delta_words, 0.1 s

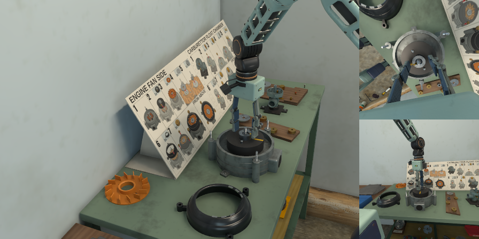R 170 678 1102, 0 100 1, -75 -1 66, 59. Base. Camera 807, -3 50 87, 100 6 0

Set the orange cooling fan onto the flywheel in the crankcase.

R left 20 up 21 near 14 ccw 3 B500500500
